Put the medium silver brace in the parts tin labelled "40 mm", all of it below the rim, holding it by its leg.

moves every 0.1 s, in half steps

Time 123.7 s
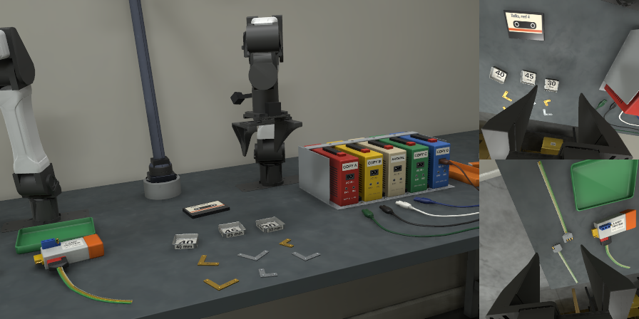C515 R366570459499600500594501535075 L509569518499600501594501535075

L500500500500500500488
L504504480496498501500
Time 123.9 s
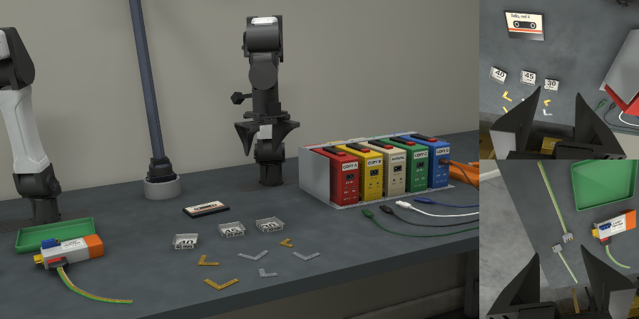C515 R366570459499600500594501535075 L509569518499600501594501535063

L508510453487498502488
L516520420487494502500
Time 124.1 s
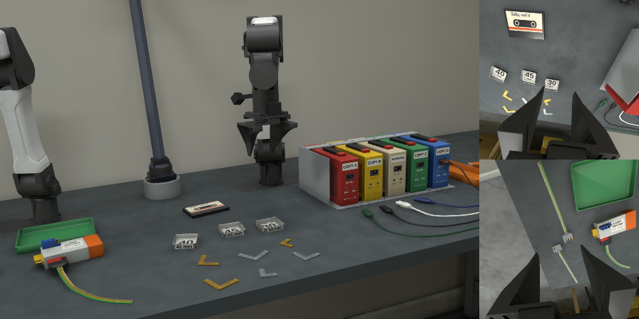C515 R366570459499600500594501535075 L509569517499600500593501536052

L528532391492492501488
L536544368496488497500
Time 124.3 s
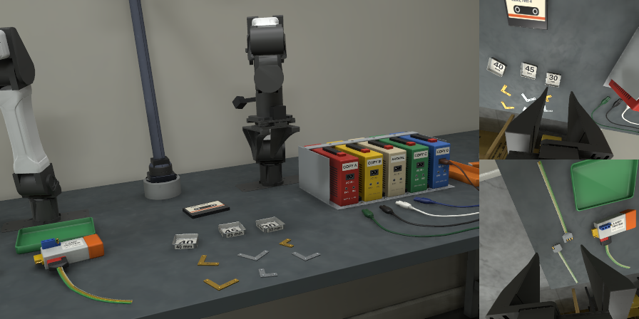C515 R366570459499600500594501535075 L511571510499600499592502538040

L541554361499486496488
L541560361499484496500
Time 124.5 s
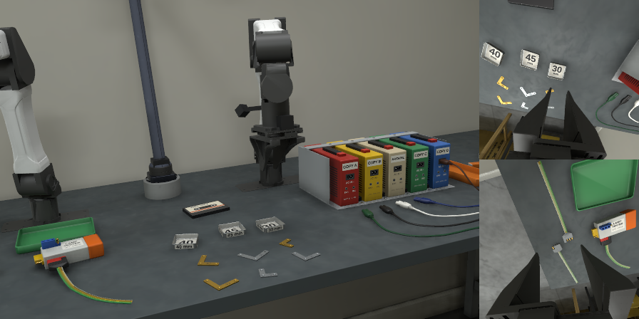C515 R366570459499600500594501535075 L513575499499600500591501542028

L542564365499482496500
L544566368497480495500
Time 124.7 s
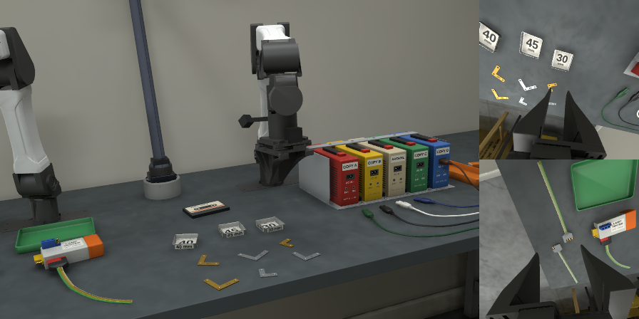C515 R366570459499600500594501535075 L516579490499600500589501545028

L542570369495480495500
L541576375492482497500
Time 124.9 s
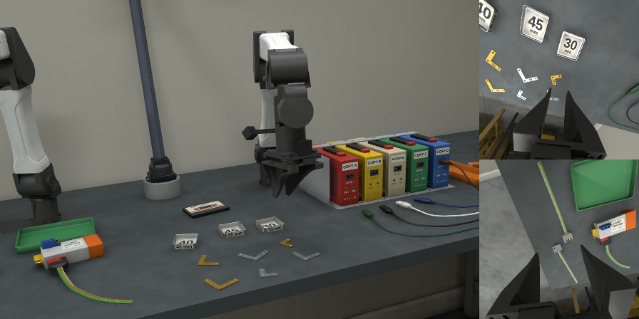C515 R366570459499600500594501535075 L519584480500600499587501548028

L537582383492482497500
L534582400494482497500
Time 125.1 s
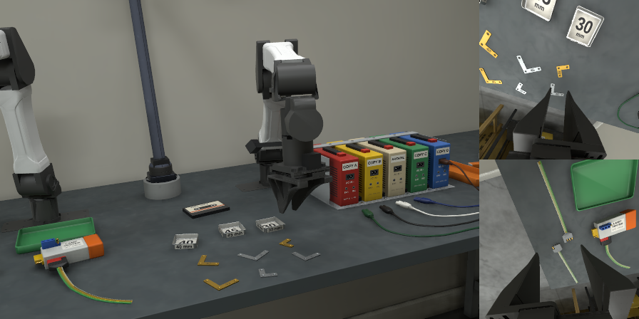C515 R366570459499600500594501535075 L521590472500600497586501551028

L529580420497482495500
L522568443499484496500
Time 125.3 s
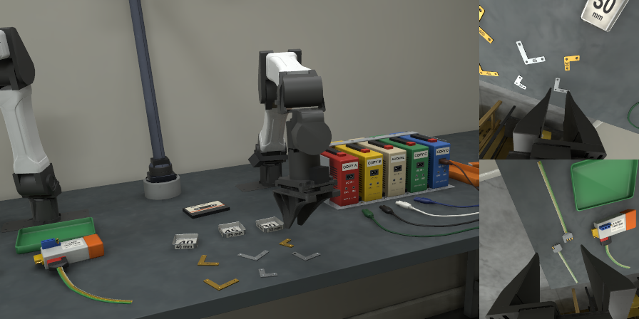C515 R366570459499600500594501535075 L523595466501600496584501554028

L517556462501486496500
L512546476
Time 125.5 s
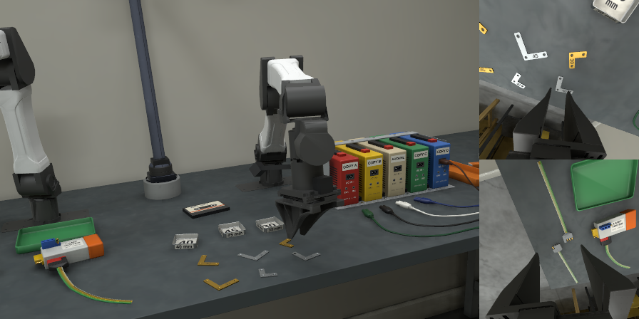C515 R366570459499600500594501535075 L523599463501600497583501556028

L511536482
L510530488
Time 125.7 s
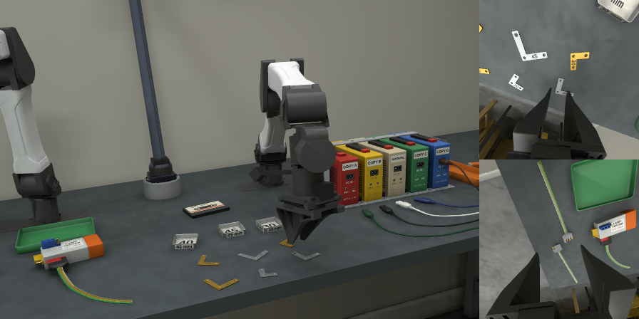C515 R366570459499600500594501535075 L523600462501600496582501557028

hold
hold
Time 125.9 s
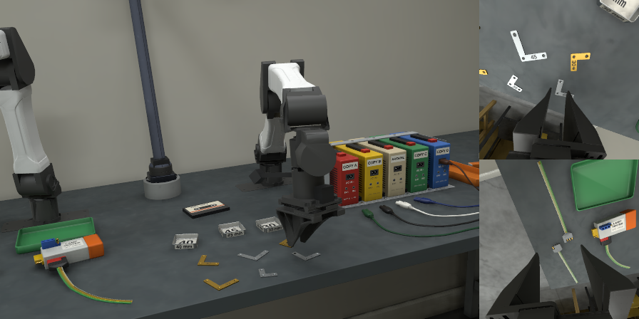C515 R366570459499600500594501535075 L523600462502600496582501557028

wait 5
L506532501504500499500
L504540501507500497500
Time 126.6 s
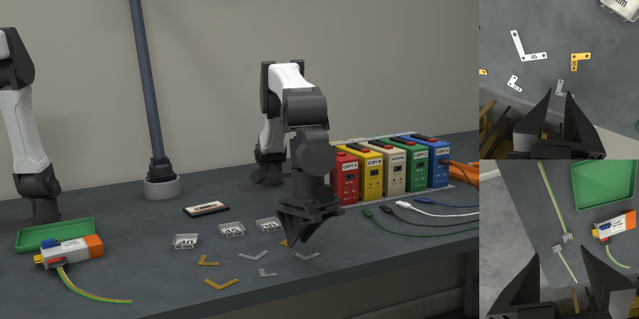C515 R366570459499600500594501535075 L523600461502600495582501557028

L503544496505502497500
L505546493
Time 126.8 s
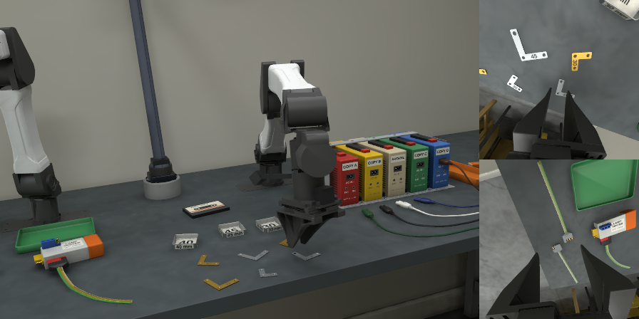C515 R366570459499600500594501535075 L523601461502600495582501557028

L505546493
L507544495505500497500
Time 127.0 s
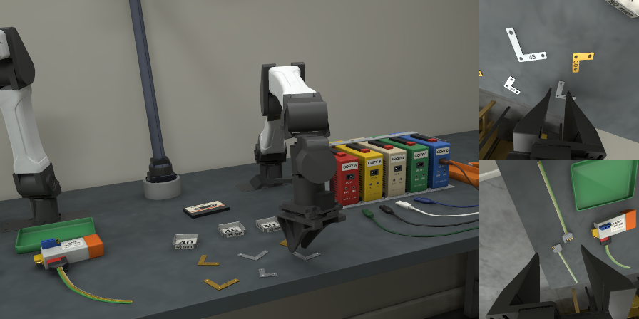C515 R366570459499600500594501535075 L523603461502600496582501557028

L507542495505500497500
L507536495504500499500
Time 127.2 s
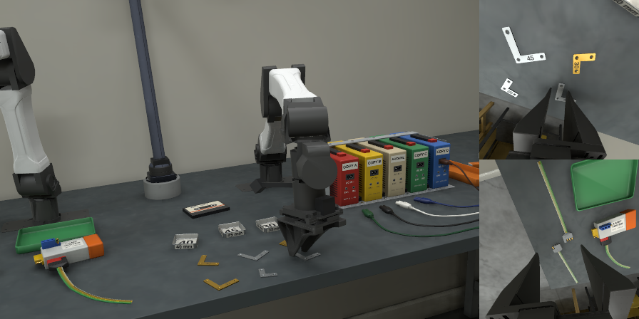C515 R366570459499600500594501535075 L523605460502600497582500557028

L505532497
L505526497
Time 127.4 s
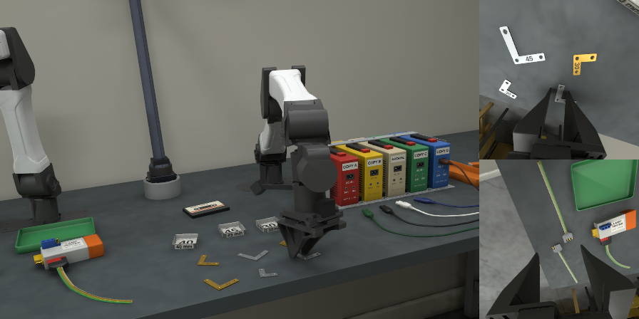C515 R366570459499600500594501535075 L524606461502600497582500557028

hold
hold
L505530497
L503532496
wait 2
L505532497502500498472
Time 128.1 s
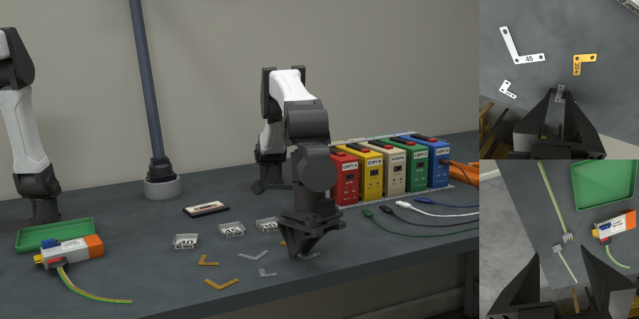C515 R366570459499600500594501535075 L524606461502600498582500557025

hold
hold
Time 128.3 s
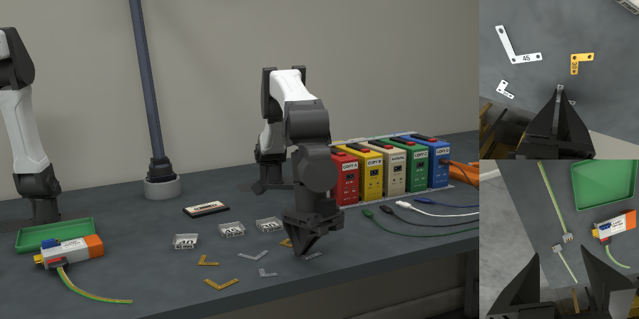C515 R366570459499600500594501535075 L524606461503600498582499557009

L499532492502500500500
L498510489498500500500
L496472487492502499500
L496450491490502500500
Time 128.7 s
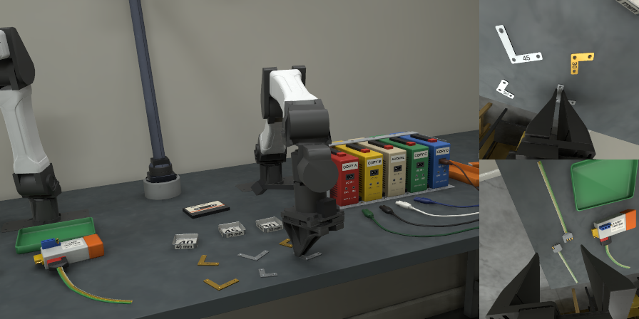C515 R366570459499600500594501535075 L524605461503600498582499557009

L495440495489500502500
L494436501489500504500
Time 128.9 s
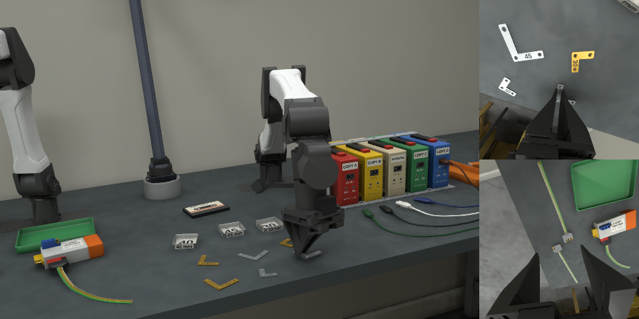C515 R366570459499600500594501535075 L524604460503600497582499557009

L494432501487500504500
L494434499487500504500
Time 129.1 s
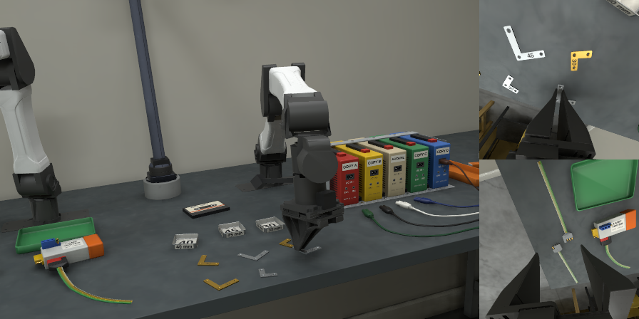C515 R366570459499600500594501535075 L524601461502600495582501557009

hold
hold
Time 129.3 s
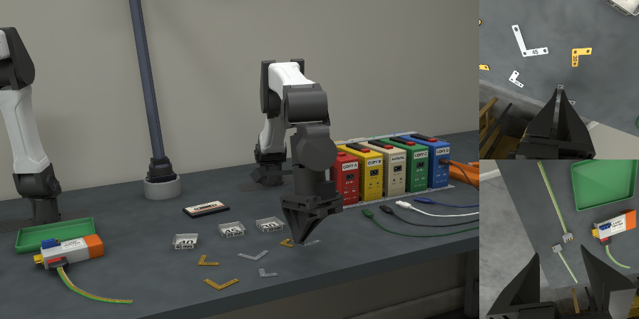C515 R366570459499600500594501535075 L524598460502600493582502557009

L496474501495500503500
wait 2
L477472504494508499500
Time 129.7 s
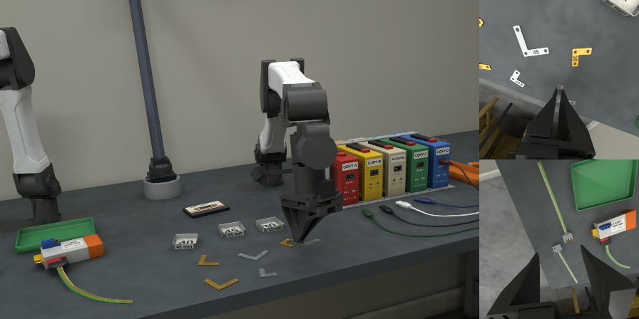C515 R366570459499600500594501535075 L524598460502600493582503557009

L455466510492516497500
L419458522495524495500
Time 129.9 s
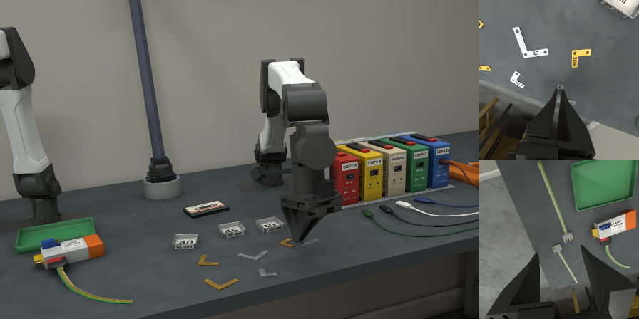C515 R366570459499600500594501535075 L523598461502600492583503556009

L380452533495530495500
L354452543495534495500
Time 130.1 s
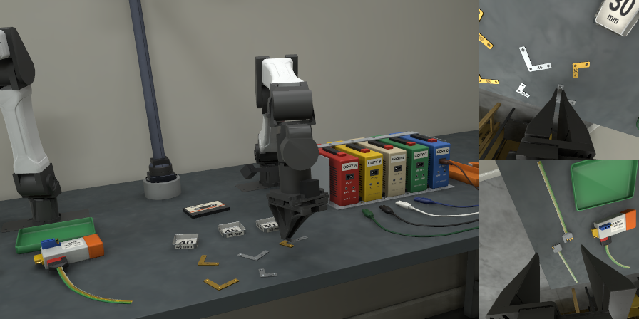C515 R366570459499600500594501535075 L515596463502600493586501550009

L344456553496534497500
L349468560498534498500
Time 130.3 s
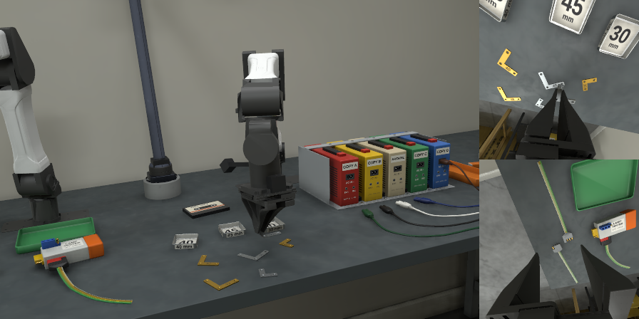C515 R366570459499600500594501535075 L503594468502600493591501541009

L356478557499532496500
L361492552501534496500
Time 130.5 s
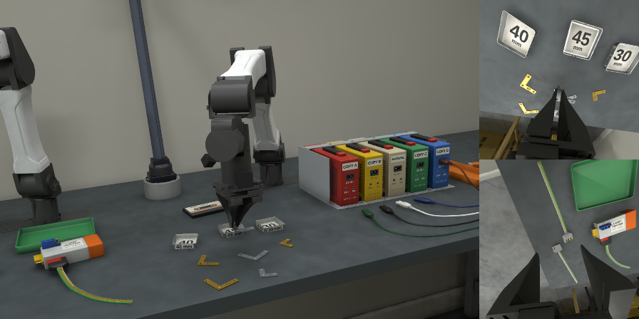C515 R366570459499600500594501535075 L491593473502600494595500531009

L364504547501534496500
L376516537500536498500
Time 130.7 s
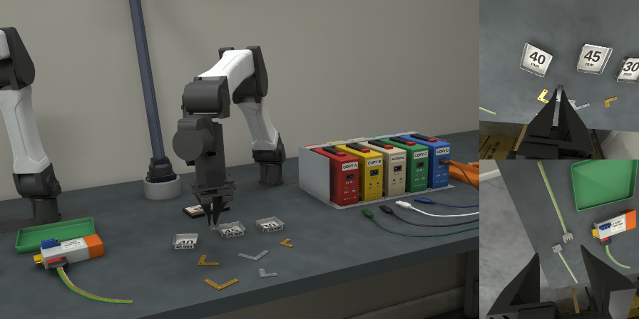C515 R366570459499600500594501535075 L480594477502600496598499522009

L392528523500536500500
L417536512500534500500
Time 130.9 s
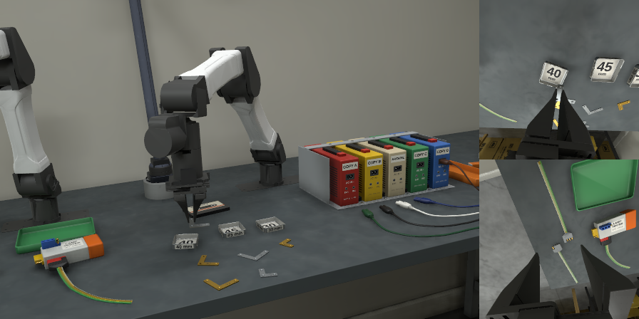C515 R366570459499600500594501535075 L471593480501600495599500513009

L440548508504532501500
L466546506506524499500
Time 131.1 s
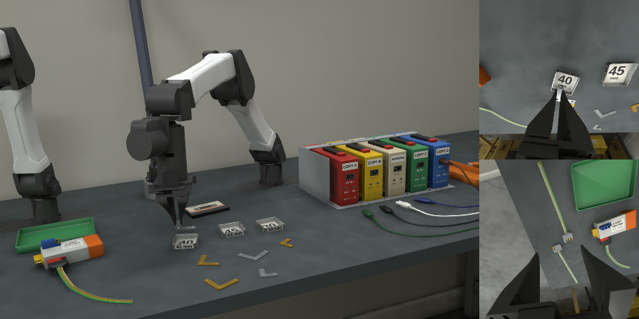C515 R366570459499600500594501535075 L465596481501600495600499505009

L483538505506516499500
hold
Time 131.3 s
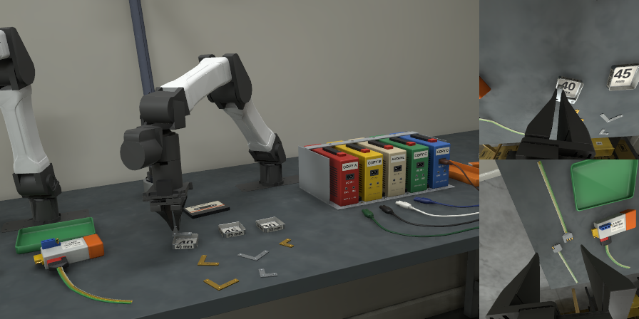C515 R366570459499600500594501535075 L464599482502600498600498500009

hold
hold
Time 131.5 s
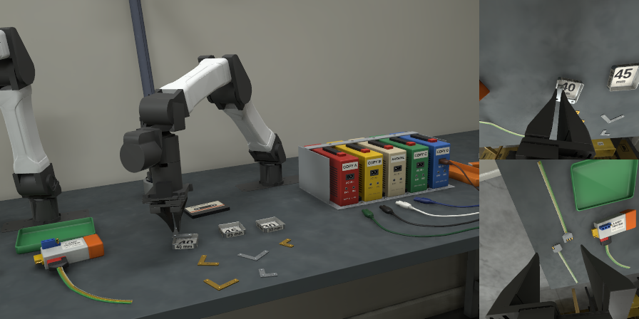C515 R366570459499600500594501535075 L464599482502600498600498499009

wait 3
L499500486489500502500
L502490478479498502500
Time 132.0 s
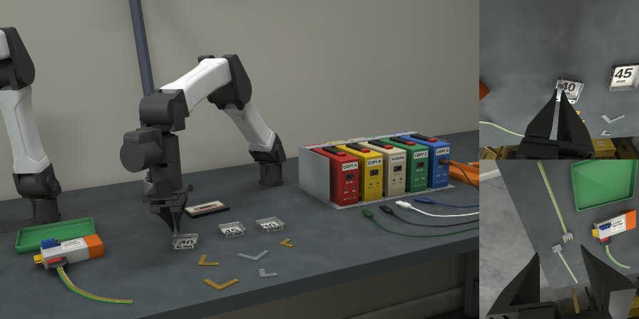C515 R366570459499600500594501535075 L464599482502600498600498499009

L504490476475498502500
L507484481475498502500
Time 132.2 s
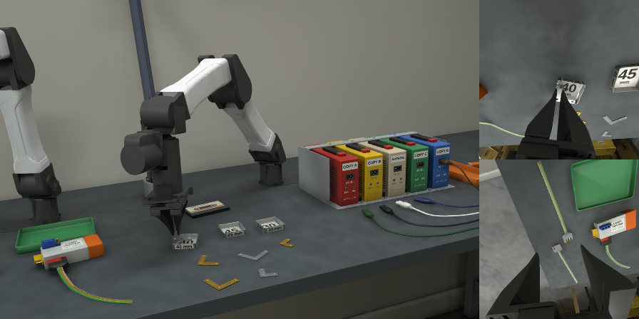C515 R366570459499600500594501535075 L464601482502600496600498499009

L505476481
L503476482479500502500
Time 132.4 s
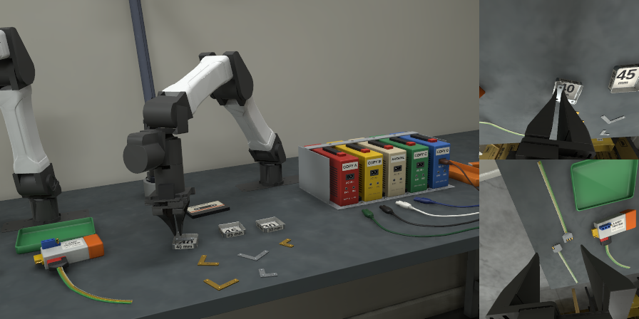C515 R366570459499600500594501535075 L465601482502600492600498499009

L504482487
L505486493490500500500
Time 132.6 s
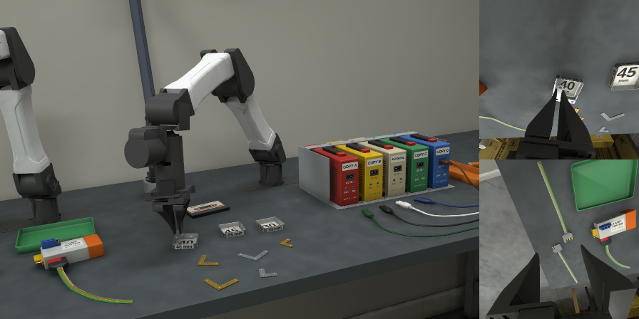C515 R366570459499600500594501535075 L465600481501599489600499499009

hold
hold
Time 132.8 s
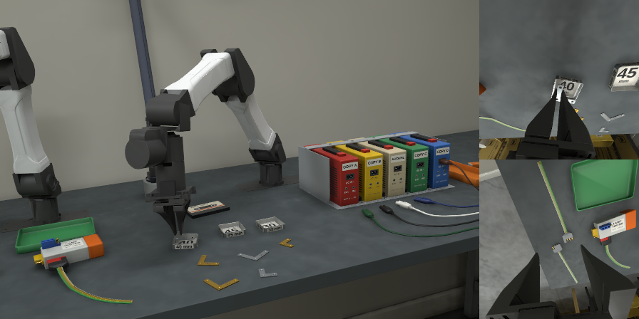C515 R366570459499600500594501535075 L465601481502599489600498499009

hold
L503500494494500497500
L505518497497500495500
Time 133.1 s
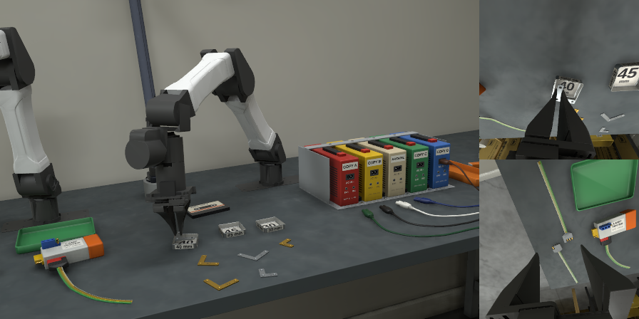C515 R366570459499600500594501535075 L465601481502599489600498499009

L507532497499500496500
L506540499501500496500
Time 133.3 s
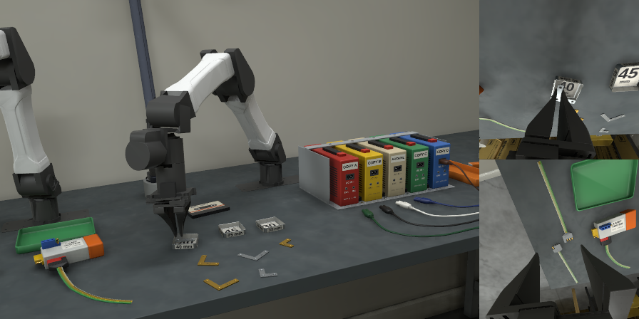C515 R366570459499600500594501535075 L466602481502599488600498499009

L506540499503500496500
L504538501
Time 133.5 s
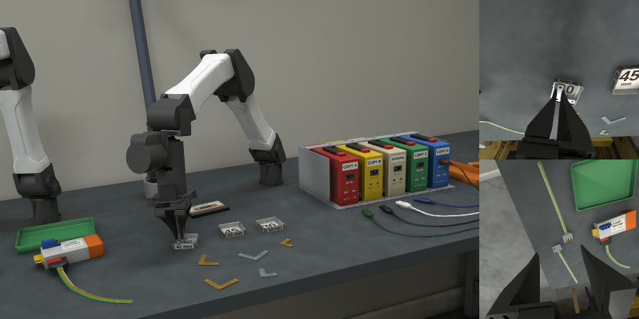C515 R366570459499600500594501535075 L466604481502599488600498500009

L506536503
L507534507505500495500
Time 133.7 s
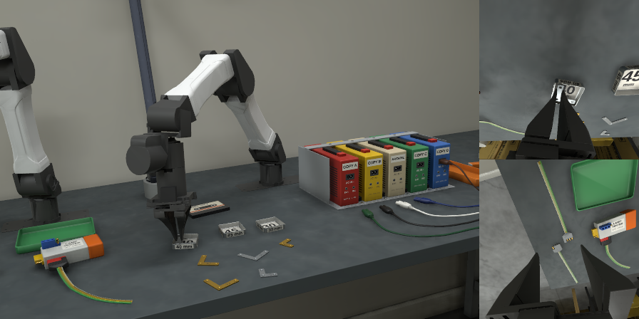C515 R366570459499600500594501535075 L466604481502599488600498500009

hold
hold
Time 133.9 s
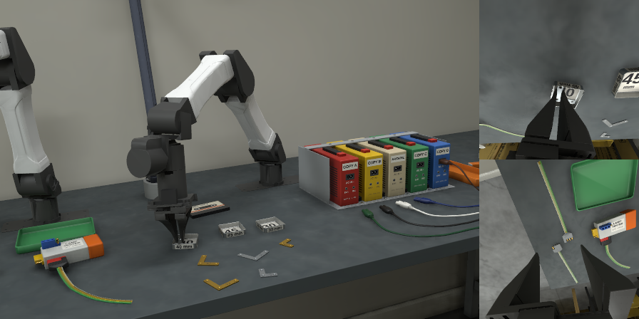C515 R366570459499600500594501535075 L466605481502599489600497499009

L506524503
hold
L506524503503500494510
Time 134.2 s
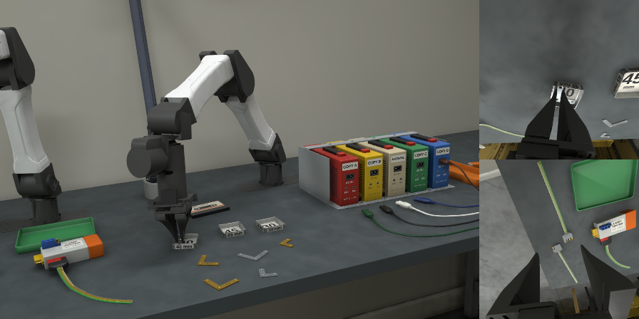C515 R366570459499600500594501535075 L466605481502599489600497499009

L506524503503500494505
hold
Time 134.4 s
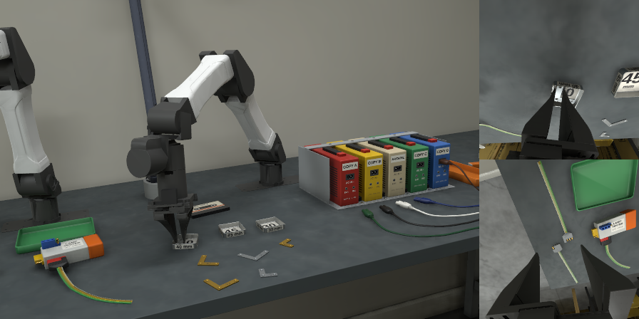C515 R366570459499600500594501535075 L466605481503599488600497499014

hold
L506518503
L504492503500500498500
L504464503496500499500
L505448505
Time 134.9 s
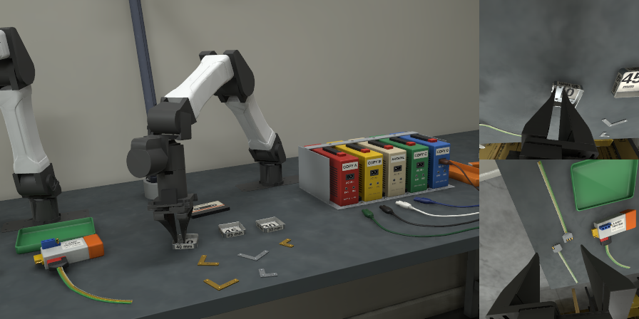C515 R366570459499600500594501535075 L466605481503599488600497499014

L508434510498500498500
L516408515
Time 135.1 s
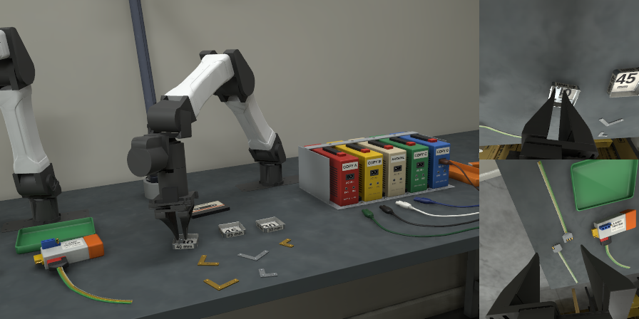C515 R366570459499600500594501535075 L467603483504599490600496499014

L524384523496500499530
L535378541
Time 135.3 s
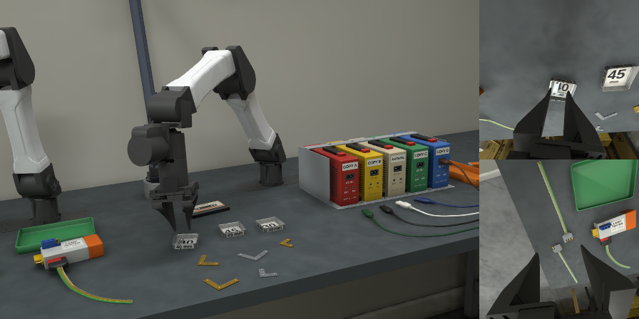C515 R366570459499600500594501535075 L468597484504599490600496500039

L543382556498500500540
L540400558498500500531
